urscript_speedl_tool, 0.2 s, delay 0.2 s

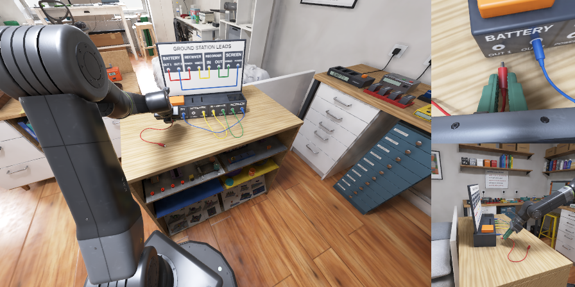R -223 488 666, -5 80 60, 100 0 8, 11. Base. Head -60 45. Camera 540, 0 71 71, 100 0 0

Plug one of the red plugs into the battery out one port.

speedl(in_tool([0.010, 0.000, 0.012, 0.00, 0.00, 0.00]), a=5)
rq_move(255)
set_base([0.000, 0.000, 0.00])
set_head([0.00, 0.00])
